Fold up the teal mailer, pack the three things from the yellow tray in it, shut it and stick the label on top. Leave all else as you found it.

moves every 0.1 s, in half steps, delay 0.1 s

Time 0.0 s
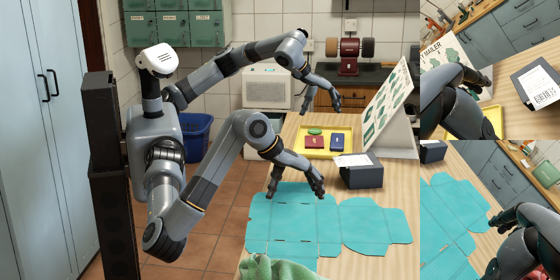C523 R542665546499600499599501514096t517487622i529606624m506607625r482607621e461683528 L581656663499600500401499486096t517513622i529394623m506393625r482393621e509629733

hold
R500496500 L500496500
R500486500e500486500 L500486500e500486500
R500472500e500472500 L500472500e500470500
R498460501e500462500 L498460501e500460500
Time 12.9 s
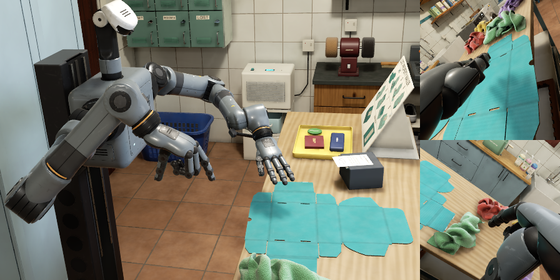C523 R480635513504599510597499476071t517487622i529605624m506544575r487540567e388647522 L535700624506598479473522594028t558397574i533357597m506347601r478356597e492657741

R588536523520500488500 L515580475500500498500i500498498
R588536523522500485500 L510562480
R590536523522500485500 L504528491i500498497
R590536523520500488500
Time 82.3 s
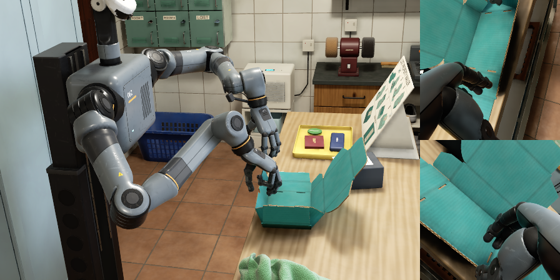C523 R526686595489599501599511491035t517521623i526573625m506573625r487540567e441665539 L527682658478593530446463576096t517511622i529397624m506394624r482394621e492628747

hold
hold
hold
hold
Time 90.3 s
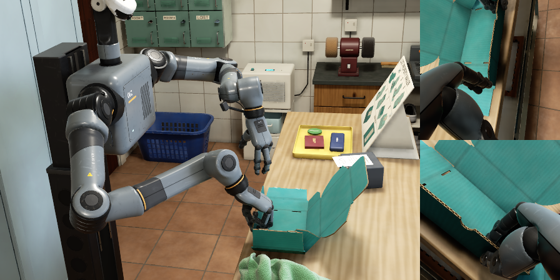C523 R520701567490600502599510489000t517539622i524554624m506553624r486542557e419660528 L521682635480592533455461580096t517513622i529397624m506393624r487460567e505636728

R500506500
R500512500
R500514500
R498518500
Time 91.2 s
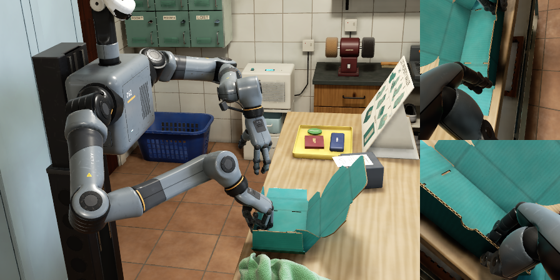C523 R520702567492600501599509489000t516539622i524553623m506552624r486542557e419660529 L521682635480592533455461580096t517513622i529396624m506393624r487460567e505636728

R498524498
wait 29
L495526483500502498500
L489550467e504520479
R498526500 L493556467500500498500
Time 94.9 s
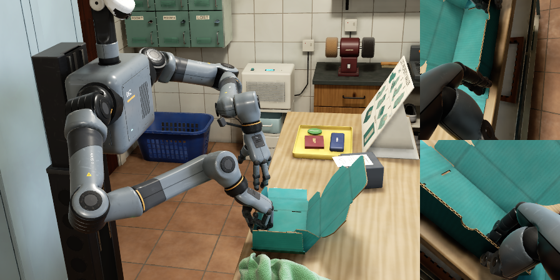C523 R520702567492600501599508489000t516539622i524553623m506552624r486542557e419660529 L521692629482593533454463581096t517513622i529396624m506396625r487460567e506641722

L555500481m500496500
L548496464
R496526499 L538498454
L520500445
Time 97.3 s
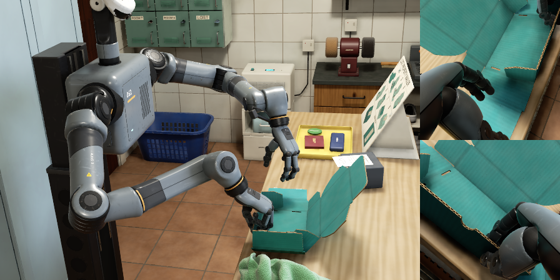C523 R520702567492600501599508489000t516539622i524553623m506552623r486542557e419660529 L540689628467594505435473571062t517491624i527413625m506411625r487460567e503643726

L531506502480470500500t500498500i500501500m500501500r500500499
L532510498478470500500t500501500i500504500m500503500r500501500
L532510498477470498500t500504500m500504500r500500501
L532512498479470498500t500493499i500502499r500499500
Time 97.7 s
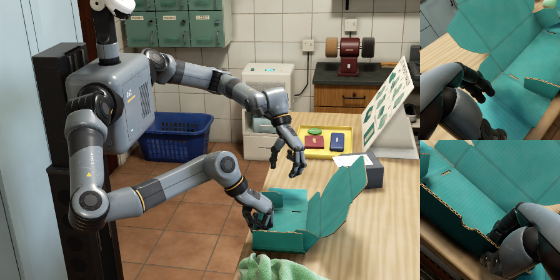C523 R520702567492600501599508489000t516539622i524553623m506552623r486542557e419660529 L546690629467592481421483558054t517486624i527416625m506416625r487460566e499647731

L530512496477470498500t501482497i500506499m500506498r500500497
L530512496477468498500t500501500i500501500m500501500r500500499e476528511
L528512498477468498500r500500501
L528514498477470498500m500497501r500500502
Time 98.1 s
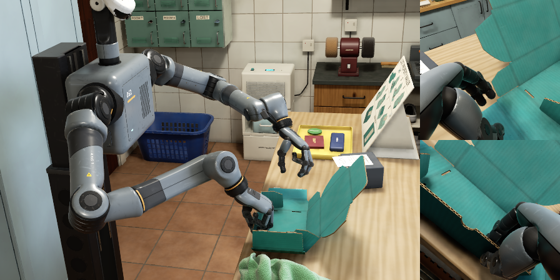C523 R520702567492600501599508489000t516539622i524553623m506552623r486542557e419660529 L553691628475588459409493540038t517476622i526421624m506422624r487460565e494653734

L526514497477470498500i500499500
L526514497480468500500
L526516497480468500500
L524518497477470498500
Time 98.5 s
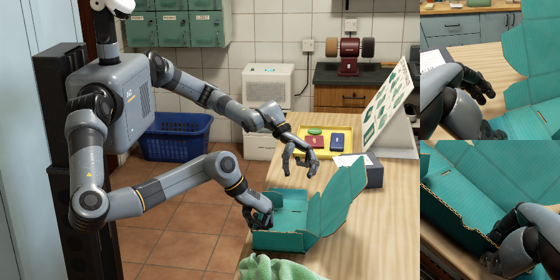C523 R520702567492600501599508489000t516539622i524553623m506552623r486542557e419660529 L558693627487579441402498518051t517487623i527419625m506419625r487460567e487662733

L524516497477470498500
L533516493483470497500
L543518489487472498500
L552520486494474499500
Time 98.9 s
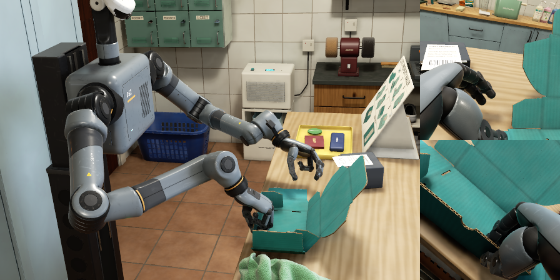C523 R520702567492600501599508489000t516539622i524553623m506552623r486542557e419660529 L564696626504569428400501496052t517487623i527419625m506419625r487460567e480673727

L560520484498476500500e511518443
L559520478500482500500
L553518471500486500500
L546516464
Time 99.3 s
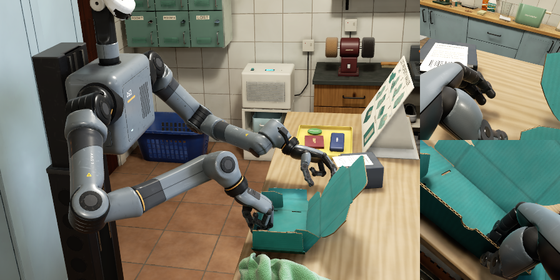C523 R520702567492600501599508489000t516539622i524553623m506552623r486542557e419660529 L576699623516567427402500479052t517487623i527419625m506419625r487460567e481678715

L537512462
L523508473
hold
hold
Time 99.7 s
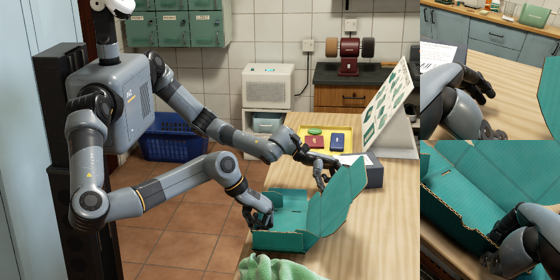C523 R520702567492600501599508489000t516539622i524553623m506552623r486542557e419660529 L584701616518567428403500476052t517487623i527419625m506419625r487460567e485677705

hold
hold
hold
L504504497
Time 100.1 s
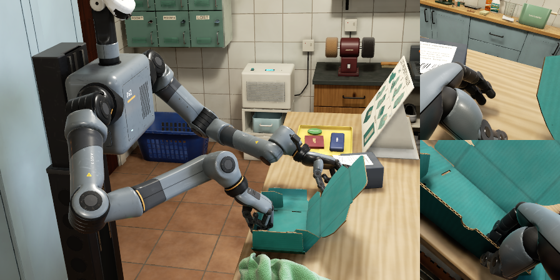C523 R520702567492600501599508489000t516539622i524553623m506552623r486542557e419660529 L584701616518567428403501476052t517487623i527419625m506419625r487460567e485677705

L507506496
hold
hold
hold
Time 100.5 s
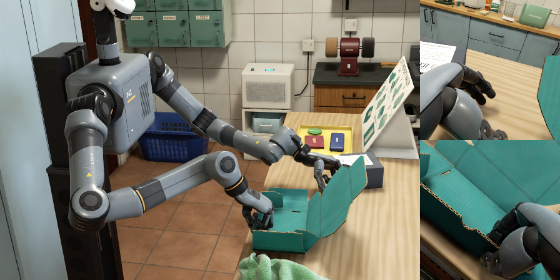C523 R520702567492600501599508489000t516539622i524553623m506552623r486542557e419660529 L584702616518567428403501476052t517487623i527419625m506419625r487460567e485677705

hold
Le489510486
Le478520472
Le475522466
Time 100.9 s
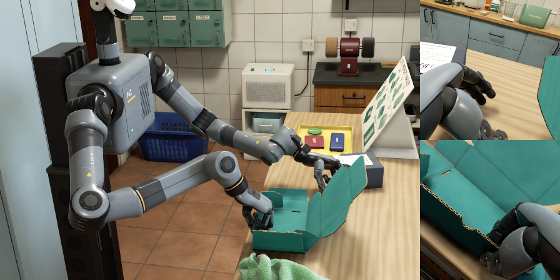C523 R520702567492600501599508489000t516539622i524553623m506552623r486542557e419660529 L584702616518567428403501476052t517487623i527419625m506419625r487460567e484678704

L502506500
hold
L504504499
hold
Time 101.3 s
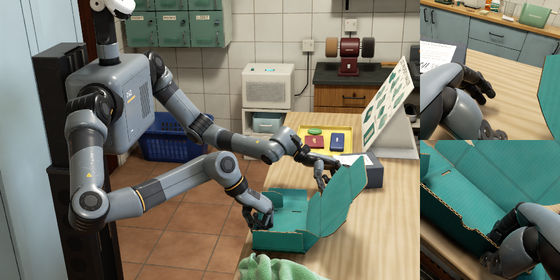C523 R520702567492600501599508489000t516539622i524553623m506552623r486542557e419660529 L584702616518567428403501476052t517487623i527419625m506419625r487460567e481681699

hold
L487512484500498500500
L471518475
L462508481494500499500
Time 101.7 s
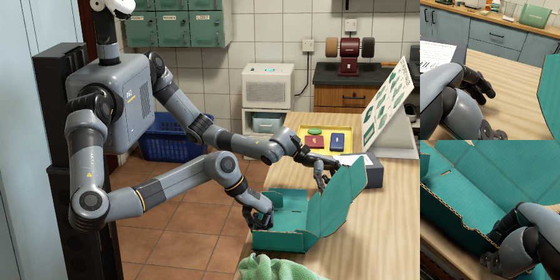C523 R520702567492600501599508489000t516539622i524553623m506552623r486542557e419660529 L583702615519567428403501475052t517487623i527419625m506419625r487460567e480681699

L459494490487500496500
L453490487483500495500t500506500
L455482480478502494500t501506500e457520511
L462484471472506493500t501505500e470512514
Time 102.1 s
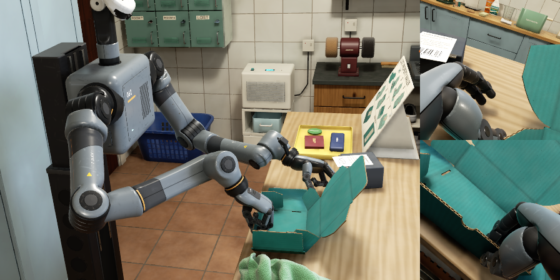C523 R520702567492600501599508489000t516539622i524553623m506552623r486542557e419660529 L574701613520560423403501475050t516485623i527419625m506419625r487460567e472686700

L470490463472510493500e479508506
L483496456473518495500
L494500448475524497500
L504504450484526499500
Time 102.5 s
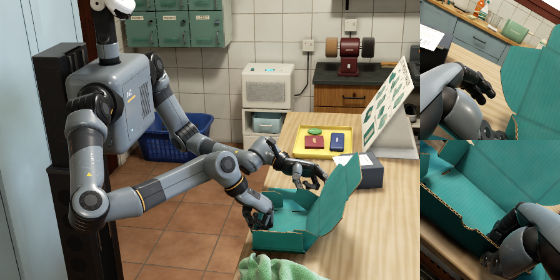C523 R520702567492600501599508489000t516539622i524553623m506552623r486542557e419660529 L566697605516542411401501483053t517488623i527419625m506419625r487460567e468688701

L510506457492526500500t500497500i500503500m500503500
L509508472498518500500t500494500i500505500m500505500
L501508485500510500500i500501500m500505500
R496526499 L496506489500506500500t500495500i500498500m500505500
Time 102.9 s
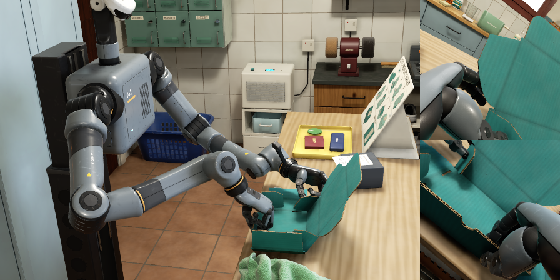C523 R520702567492600501599508489000t516539622i524553623m506552623r486542557e419660529 L566698596500534406400501500050t517488623i526421625m506421625r487460567e478682703

L494506491t500495500m500505500
L494508491502502500500m500505500
L492508491502504500500t500496500m500505500
L494508491500504502500t500497500m500505500
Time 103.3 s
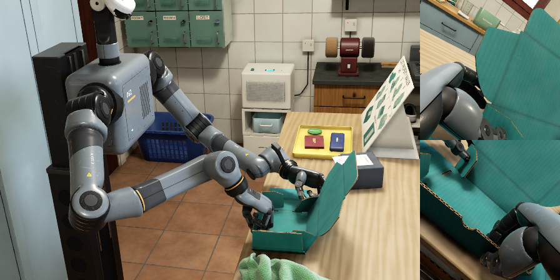C523 R520702567492600501599508489000t516539622i524553623m506552623r486542557e419660529 L564698594497534406400501503042t517482623i527419625m506427625r487460567e479681704

L494508491500504502500t500497500m500505500
L494508491t500502500m500505500
L495508493500502500500m500505500
L494508491500504500500m500505500
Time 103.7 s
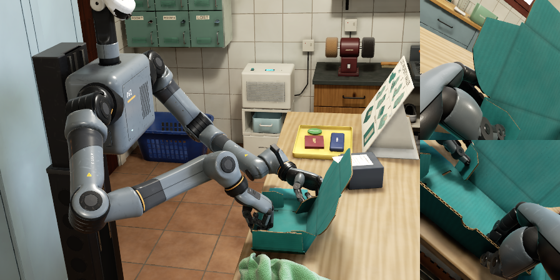C523 R520702567492600501599508489000t516539622i524553623m506552623r486542557e419660529 L562700593494534406400500506036t517479623i527419625m506433625r487460567e480681705

L494508491m500505500
L494508491500504500500m500505500
L492508491t500497500i500501500m500501499
L495508493502504500500t500490499i500505500m500504498r500500498
